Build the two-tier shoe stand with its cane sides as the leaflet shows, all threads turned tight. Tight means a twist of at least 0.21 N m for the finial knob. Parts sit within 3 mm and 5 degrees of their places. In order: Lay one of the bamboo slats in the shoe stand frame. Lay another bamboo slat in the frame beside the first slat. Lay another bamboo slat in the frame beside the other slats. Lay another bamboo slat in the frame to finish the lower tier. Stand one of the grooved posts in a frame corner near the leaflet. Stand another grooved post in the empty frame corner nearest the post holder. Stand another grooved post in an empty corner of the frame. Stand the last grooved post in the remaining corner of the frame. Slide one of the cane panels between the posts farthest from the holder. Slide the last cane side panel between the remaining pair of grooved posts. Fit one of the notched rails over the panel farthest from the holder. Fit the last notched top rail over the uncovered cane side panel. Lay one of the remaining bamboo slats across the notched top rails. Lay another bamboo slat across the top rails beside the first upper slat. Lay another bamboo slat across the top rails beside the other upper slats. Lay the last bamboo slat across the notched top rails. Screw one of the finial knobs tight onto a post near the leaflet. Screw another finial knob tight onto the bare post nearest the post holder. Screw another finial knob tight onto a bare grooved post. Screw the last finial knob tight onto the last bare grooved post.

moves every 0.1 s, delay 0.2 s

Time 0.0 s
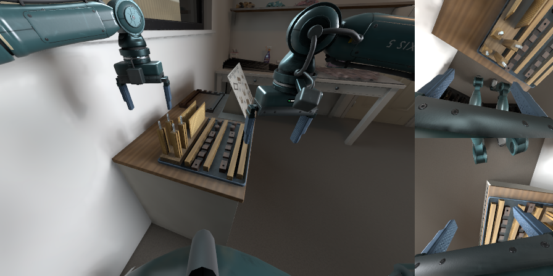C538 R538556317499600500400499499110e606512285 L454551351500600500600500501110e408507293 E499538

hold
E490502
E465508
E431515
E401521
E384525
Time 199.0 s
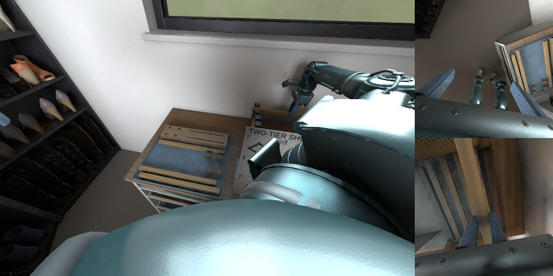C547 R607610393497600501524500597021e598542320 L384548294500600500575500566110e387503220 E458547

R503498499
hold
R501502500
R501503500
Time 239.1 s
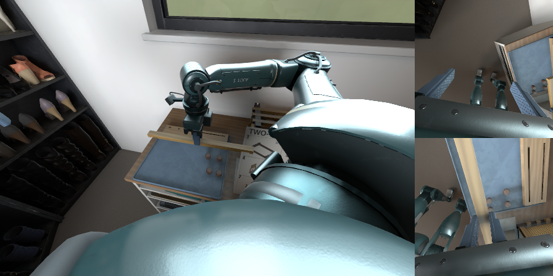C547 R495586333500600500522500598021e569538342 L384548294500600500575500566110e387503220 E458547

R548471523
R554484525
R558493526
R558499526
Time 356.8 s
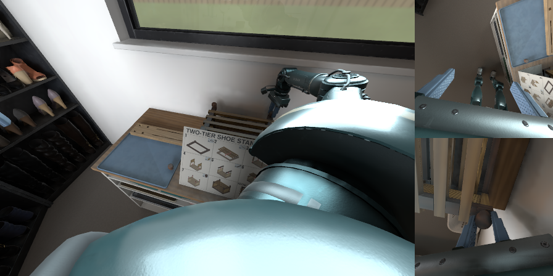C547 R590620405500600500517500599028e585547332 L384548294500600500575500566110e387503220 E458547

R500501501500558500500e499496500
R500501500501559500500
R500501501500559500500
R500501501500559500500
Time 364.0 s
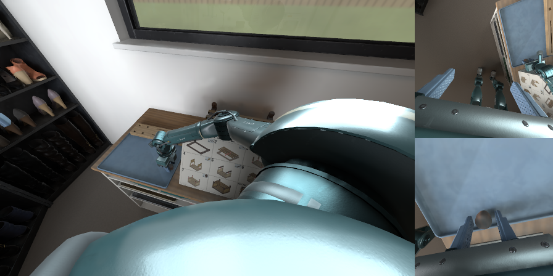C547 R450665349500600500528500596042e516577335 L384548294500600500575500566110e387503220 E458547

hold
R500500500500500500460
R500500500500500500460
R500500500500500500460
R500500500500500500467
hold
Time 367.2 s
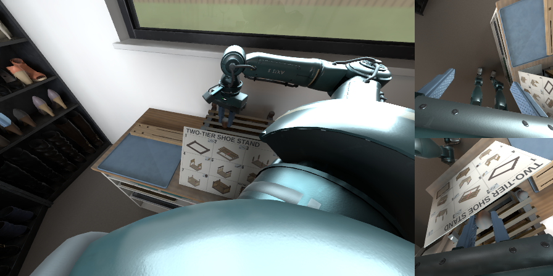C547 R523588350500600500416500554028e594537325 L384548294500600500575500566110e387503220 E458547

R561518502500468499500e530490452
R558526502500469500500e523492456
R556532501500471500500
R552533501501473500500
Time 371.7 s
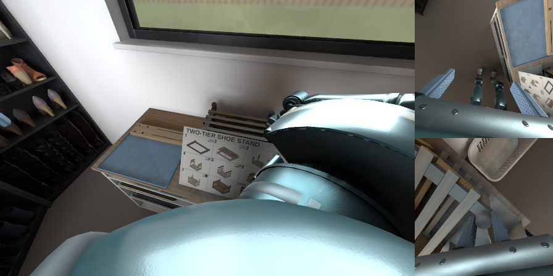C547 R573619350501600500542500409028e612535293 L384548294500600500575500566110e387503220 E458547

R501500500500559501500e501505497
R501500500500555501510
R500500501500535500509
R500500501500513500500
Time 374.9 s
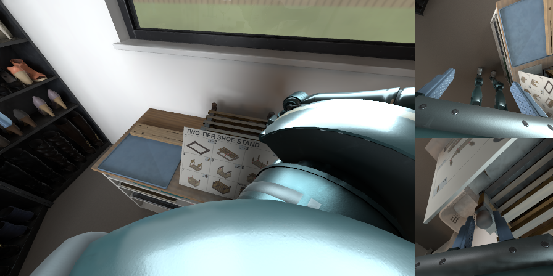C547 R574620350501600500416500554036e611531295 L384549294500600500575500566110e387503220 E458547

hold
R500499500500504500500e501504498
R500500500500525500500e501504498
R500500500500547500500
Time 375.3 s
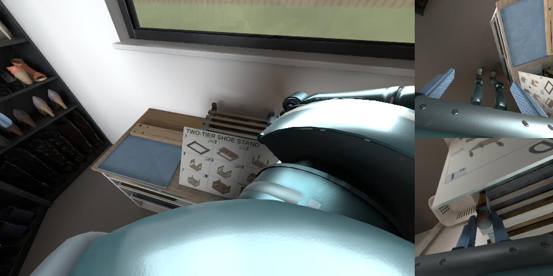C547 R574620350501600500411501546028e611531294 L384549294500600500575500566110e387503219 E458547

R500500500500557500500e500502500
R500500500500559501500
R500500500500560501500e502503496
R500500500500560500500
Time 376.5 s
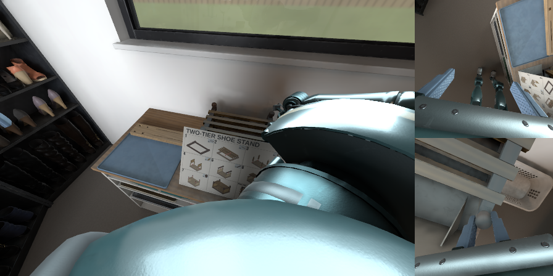C547 R574619350500600500600500509028e612534293 L384548294500600499575500566110e387503219 E458547

R500500501500559500500e501506498
R500500501500560500500
R500500500500560500500
R500500500500559500500e501503498
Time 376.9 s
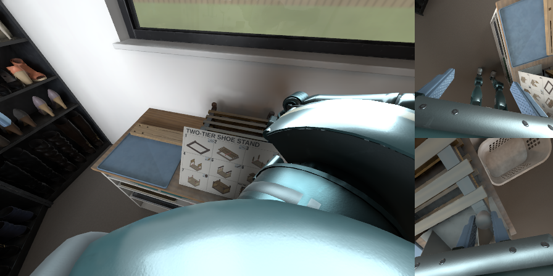C547 R573620350500600500570500428028e612535293 L384548294500600500575500566110e387503220 E458547

R500500500500559500500
R500500500500560500500e501505498
R500500501500560500500
R500499501500555500510
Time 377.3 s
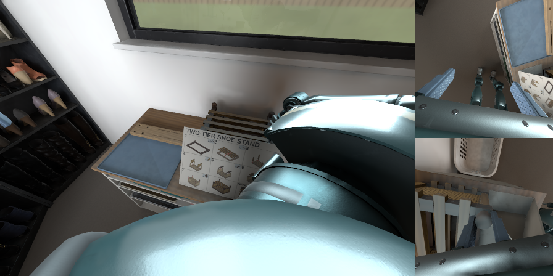C547 R574620350500600500488501401028e612537292 L384548294500600500575500566110e387503220 E458547

R500499500500535500509e500504500
R500500499500513500500
hold
R500500500
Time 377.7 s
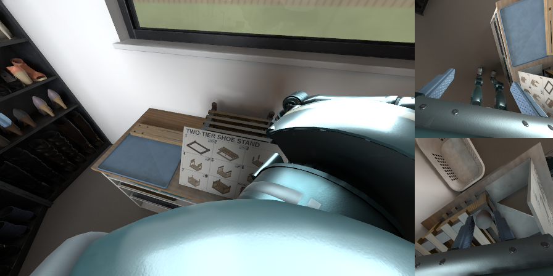C547 R573620350501600500439501421037e612538292 L384548294500600500575500566110e387503219 E458547

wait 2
R500500500500475500500
R500500500500450500500e499497502
R500500500500441500500
R500500500500441500500e499497502
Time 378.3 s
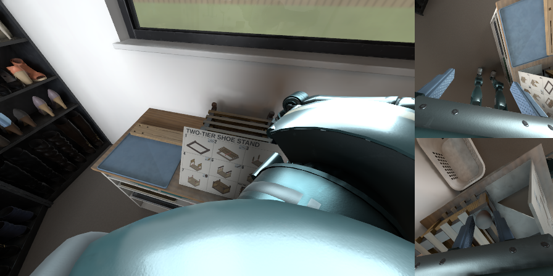C547 R574620350501600500461501408037e612537292 L384548294500600500575500566110e387503220 E458547

R500500500500441500500
R500500500500440500500e500497501
R500500500500440500500
R500500500500441500500e499498502
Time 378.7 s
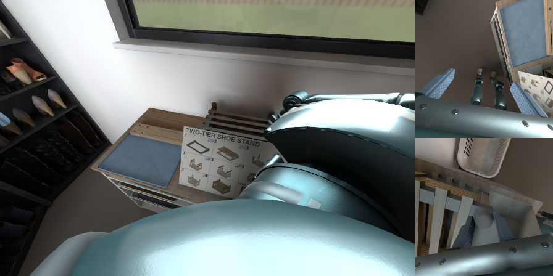C547 R574619350500600500547500412037e612535293 L384548294500600500575500566110e387502220 E458547

R500500499500441500500
R500500499500441500500e501499498
R500500500501440500500
R500500501500440500500e500497501
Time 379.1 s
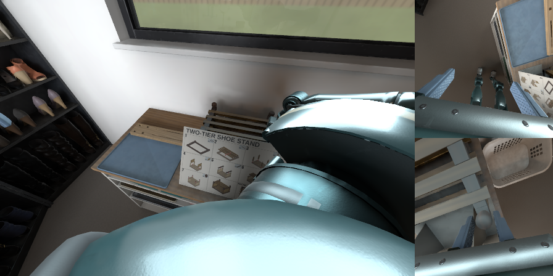C547 R574619350500600500598500481037e612534293 L384548294500600499575500566110e387503219 E458547

R500500500500441500500
R500500500500441500500e500498500
R500500500500440500500
R500500500500441500500e500499500
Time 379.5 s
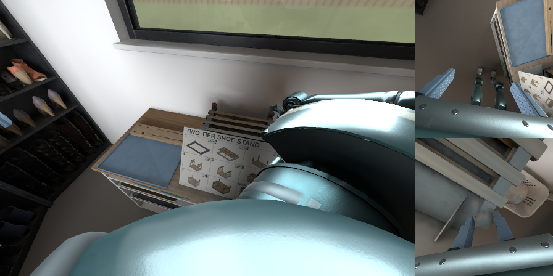C547 R574620350501600500577499564037e612533294 L384549294500600500575500566110e387503219 E458547

R500500500500441500500
R500500500500441500500e500498500
R500500500500440500500
R500500500500440500500e500499500
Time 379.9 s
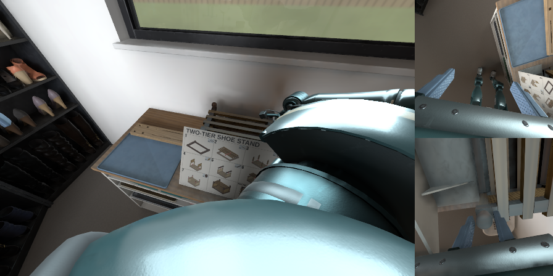C547 R574619350501600500498500600037e611532294 L384548294500600500575500566110e387503220 E458547

R500500500500441500500
R500500500500445500463
R500500500500465500500
R500500500500487500500e500502500
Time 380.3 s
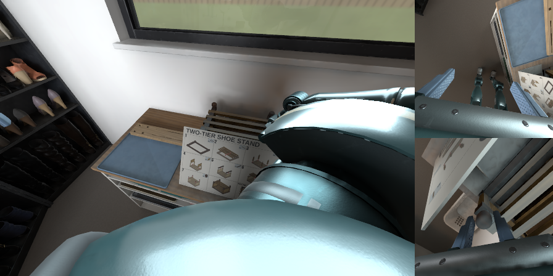C547 R574619350500600501422500562037e611531294 L384548294500600500575500566110e387503220 E458547

hold
R500500500500504500500
R500501500500525500500
R500501500500547500500e500503500
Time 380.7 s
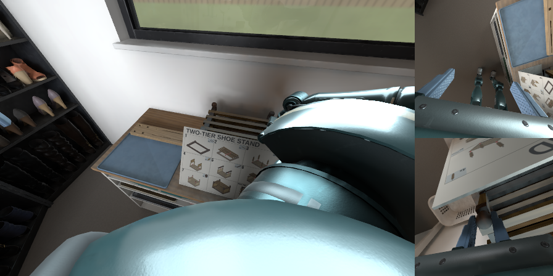C547 R574620350501600500411500545028e611531294 L384548294500600500575500566110e387503220 E458547

R500501500500558500500
R501501500500560500500e501504498
R500501500500559500500
R500501500500559500500
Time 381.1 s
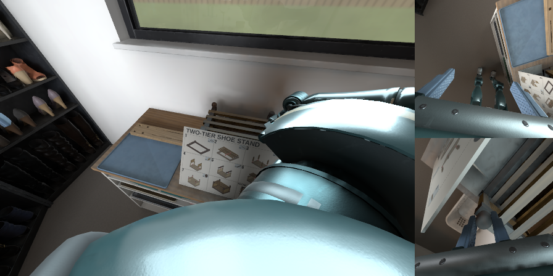C547 R574619350501600500460500591028e611532294 L384548294500600500575500566110e387503220 E458547

R500501500500560500500e500503500
R500501500500560500500
R500501500500560500500e502504497
R500501500500559500500
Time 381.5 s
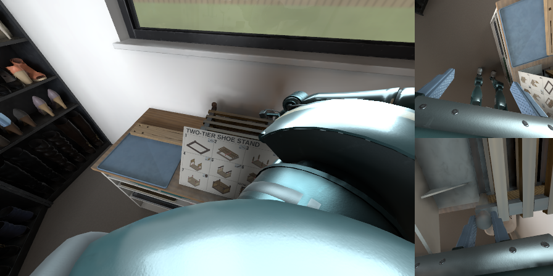C547 R574619350501600500546499589028e611532294 L384548294500600500575500566110e388503220 E458547

R500501500500559500500
R500501500500559500500e501503498
R500501500500559500500
R500501500500560500500e501504498
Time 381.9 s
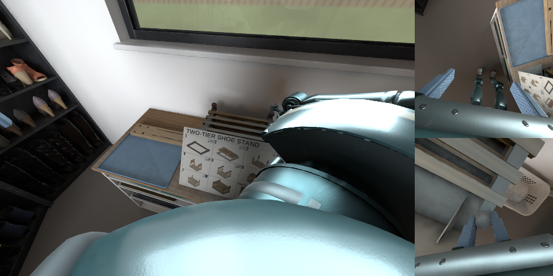C547 R574620350501600500598499520028e612534294 L384549294500600500575500566110e387503220 E458547

R500501500500560500500
R500501500500560500500e501504498
R500501500500559500500
R500501500500559500500e501504498
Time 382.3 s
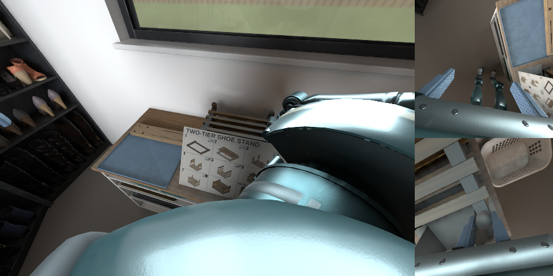C547 R574620350501600500577500436028e612535293 L384548294500600500575500566110e387503220 E458547

R500501501500559500500
R500501501500559500500e501505498
R500500501500560500500
R500500501501556500510e501504498
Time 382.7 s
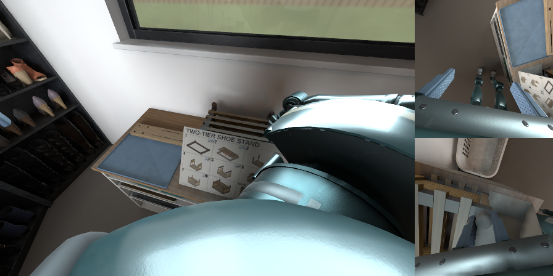C547 R574620350500600500500500400028e612537293 L384548294500600500575500566110e387503220 E458547

R500500500501535500509
hold
R500500500
R500500501500500500500
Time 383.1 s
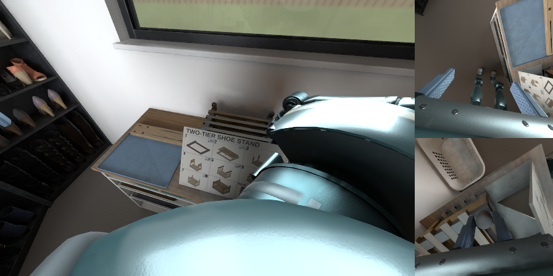C547 R573620350500600501439501421037e612538292 L384548294500600500575500566110e387503220 E458547

hold
R500500500
hold
hold
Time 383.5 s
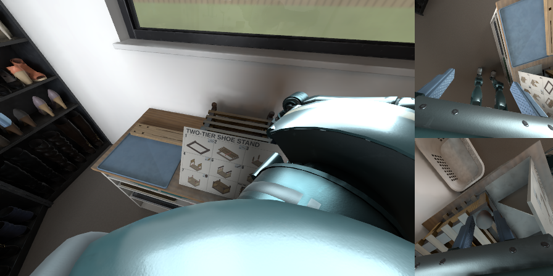C547 R574620350500600501439501421037e612538292 L384548294500600500575500566110e387503220 E458547

R500500500500475500500
R500500500500451500500e499498502
R500500500500442500500
R500500499500442500500e500499500
R500500499500441500500
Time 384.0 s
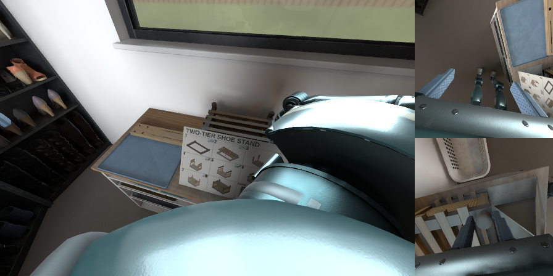C547 R574620350500600500492500400037e612536292 L384548294500600500575500566110e387503220 E458547

R500500500500441500500
R500500500500441500500e500497501
R500500500500441500500
R500500500501441500500e499499501
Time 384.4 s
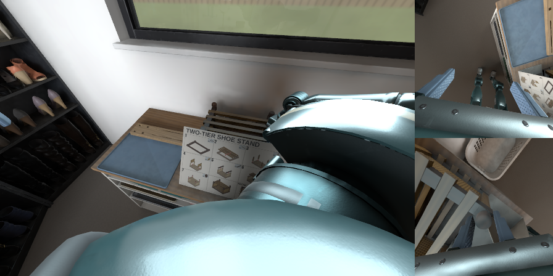C547 R574620350500600500579500439037e612536293 L384549294500600500575500566110e387503219 E458547

R500500500501441500500
R500500500500441500500e500499500
R500500500500441500500
R500500500500441500500
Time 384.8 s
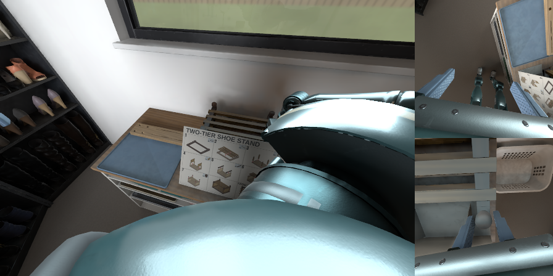C547 R574619350500600500599500512037e612534293 L384548294500600500575500566110e388503220 E458547

R500500500500442500500e499498502
R500500500500441500500
R500500500500441500500e501499499
R500500500500441500500
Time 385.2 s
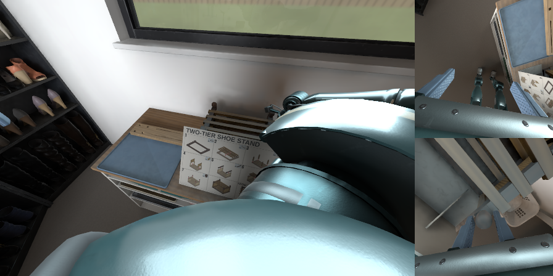C547 R574619350501600500554500584037e611532294 L384548294500600500575500566110e388503220 E458547

R500500500500441500500
R500501500500441500500e500499500
R500500500500441500500
R500500500500441500500
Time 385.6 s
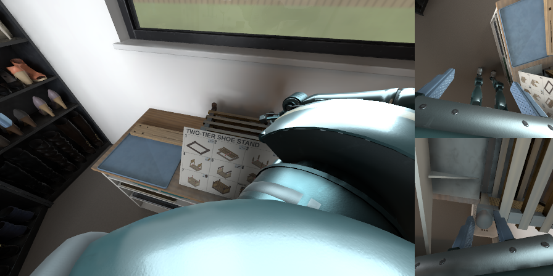C547 R574620350501600500469500595037e611532294 L384549294500600499575500566110e387503219 E458547

R500500500500442500500e500499500
R500500500500441500500
R500500500500441500500
R500500500500441500500e500499500
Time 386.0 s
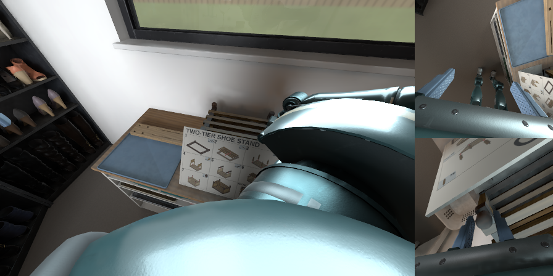C547 R574620350501600500407500537037e611531295 L384548294500600500575500566110e387503220 E458547

R500500500500445500463
R500500500500466500500
R500500500500488500500
hold
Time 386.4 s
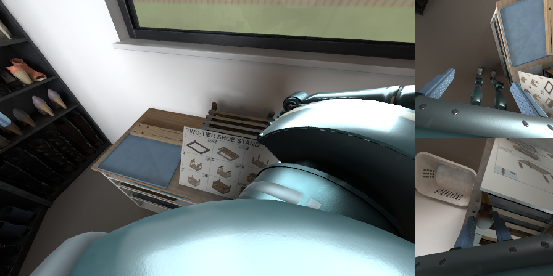C547 R574620350500600500406501465029e611530295 L384548294500600500575500566110e387503220 E458547

R500500500500500500500
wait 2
R500500500500525500500e500503500
R500500500500549500500
R500501500500558500500e500503500
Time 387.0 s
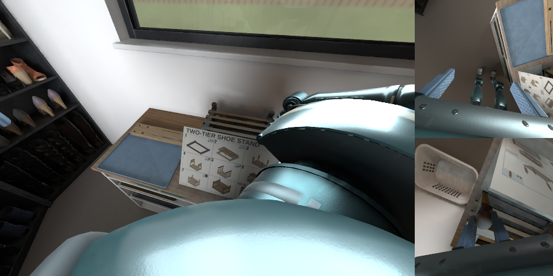C547 R574620350500600500405501468028e611530295 L384548294500600500575500566110e387503220 E458547

R500501500500559500500
R501501500500559500500e500503500
R501501500500559500500
R501500500500559500500e501503498
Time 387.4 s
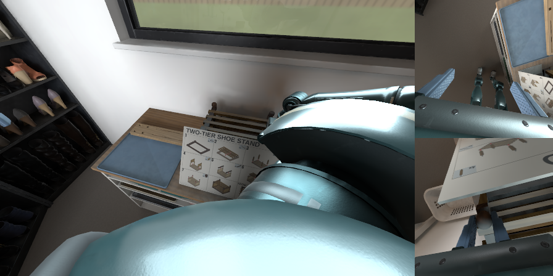C547 R574620350501600500414500551028e611531295 L384548294500600500575500566110e387502220 E458547

R500500500500559500500
R500500500500559500500e501504498
R500500500500559500500
R500500500500559500500
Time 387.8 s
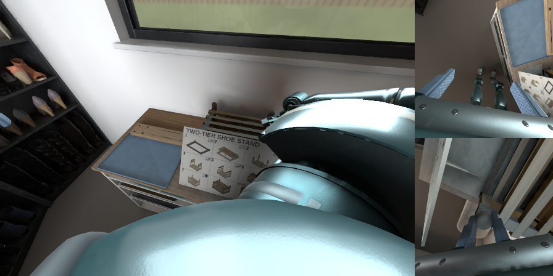C547 R574620350501600500485500599028e611532294 L384548294500600499575500566110e387503219 E458547

R500500500500559500500e500503500
R500500500500559500500
R500500500500559500500e501504498
R500500500500559500500
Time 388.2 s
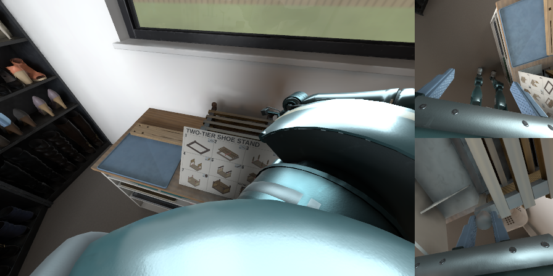C547 R574620350501600500567500574028e611533294 L384548294500600500575500566110e387503219 E458547

R500500500500559500500e501502498
R500500500500558500500
R499500500500558500500e501504498
R499500500500559500500
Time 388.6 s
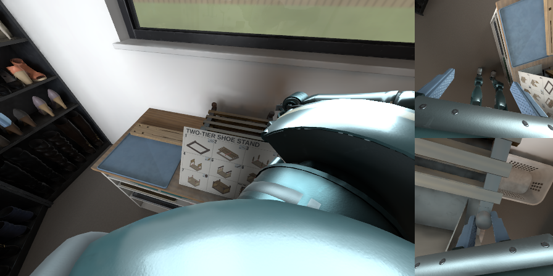C547 R574620350500600500600500496028e612534293 L384548294500600500575500566110e387503219 E458547

R499500500500559500500e501504498
R500500500500559500500
R500500500500559500500e501503498
R500500500500559500500
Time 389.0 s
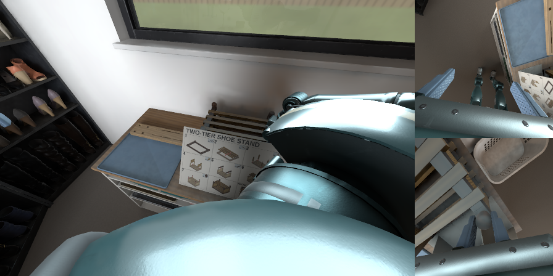C547 R574620350501600500560500420028e612536293 L384548294500600500575500566110e387503219 E458547

R500500500500559500500e501505498
R500500500500559500500
R500500501500555500510e501504498
R500500501500534500509
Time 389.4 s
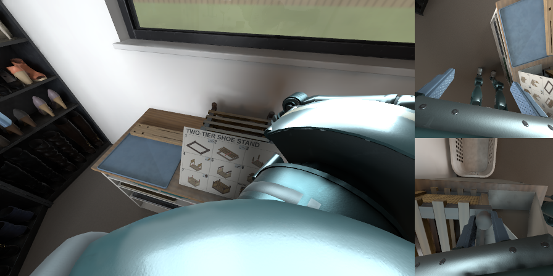C547 R574620350501600500477500403028e612537292 L384549294500600500575500566110e387503219 E458547

R500500500500512500500
hold
hold
hold
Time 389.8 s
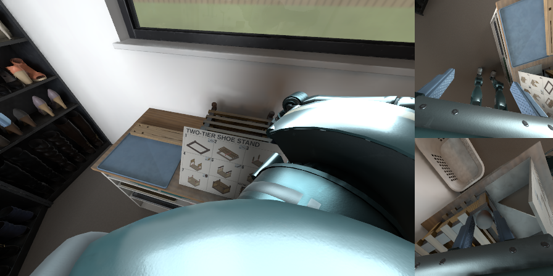C547 R574620350500600500439500421037e612538292 L384548294500600500575500566110e387503219 E458547

R500500500500476500500
R500500500500451500500e501498499
R500500500500442500500
R500500500500442500500
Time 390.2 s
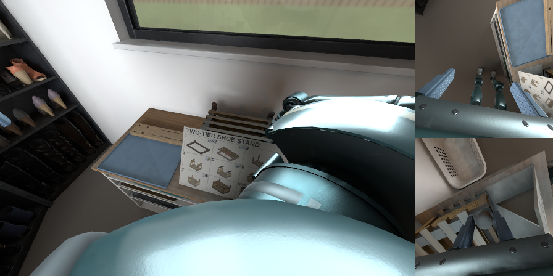C547 R574620350500600500471500404037e612537292 L384548294500600500575500566110e387503220 E458547

R500500499500441500500e499497502
R499500500500441500500
R500500500501441500500e500497500
R500500500501441500500
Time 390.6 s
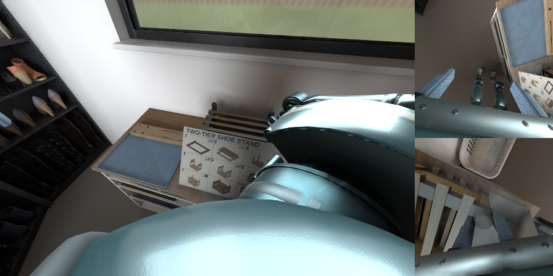C547 R573620350501600500555500416037e612535293 L384548294500600500575500566110e387503220 E458547

R500500500500441500500e500499500
R500500500500441500500
R500500500500442500500e500499500
R500500499500442500500
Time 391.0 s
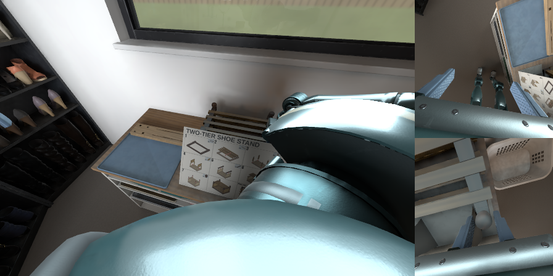C547 R574620350500600501599500490037e612534293 L384548294500600499575500566110e387503219 E458547

R500500500500441500500e499498502
R500500500500441500500
R500500500500441500500e500499500
R500500500500441500500
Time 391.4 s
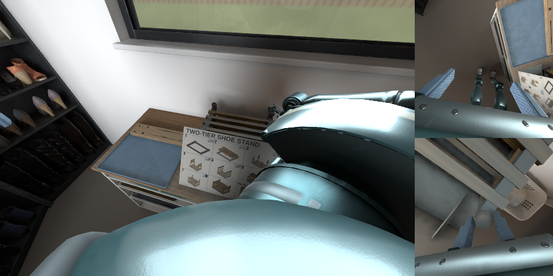C547 R574620350500600500571499570037e611533294 L384548294500600499575500566110e387503219 E458547

R501500500500441500500
R500500500500441500500e499498502
R500500501500442500500
R500500500500442500500e500499500
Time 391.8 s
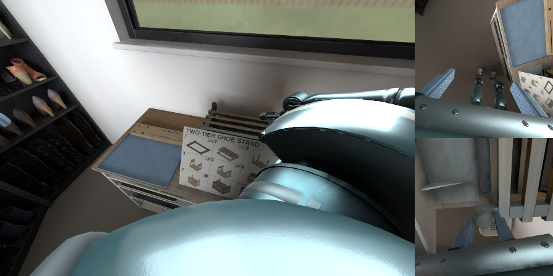C547 R574620350501600500491500600037e611532294 L384548294500600500575500566110e387503220 E458547

R500500500500441500500
R500500500500441500500e500499500
R500500500500441500500
R500500500500442500500e500499500
